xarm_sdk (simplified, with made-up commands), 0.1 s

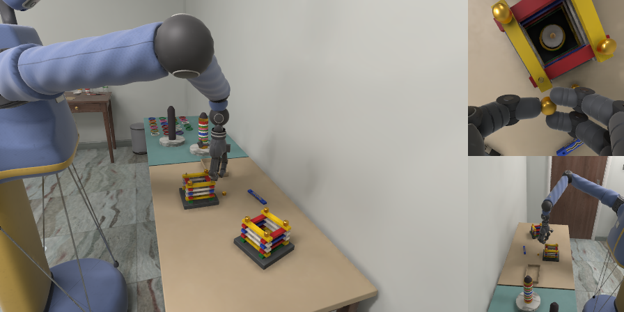R 698 -259 124, 0 0 -100, 59 81 0, 6, tips 0 -16 158, 15 14 160, -15 11 159. Base. Camera 356 -1170 644, 38 84 -40, 92 -39 5
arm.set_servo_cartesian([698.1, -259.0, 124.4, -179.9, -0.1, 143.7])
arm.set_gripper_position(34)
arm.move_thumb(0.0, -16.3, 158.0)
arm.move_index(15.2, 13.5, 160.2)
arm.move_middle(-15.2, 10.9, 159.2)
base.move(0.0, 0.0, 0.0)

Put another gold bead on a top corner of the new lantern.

arm.set_servo_cartesian([695.4, -258.8, 123.7, -179.9, -0.2, 143.7])
arm.set_gripper_position(0)
arm.move_thumb(0.0, -12.8, 156.2)
arm.move_index(15.2, 8.6, 157.2)
arm.move_middle(-15.2, 8.5, 158.2)
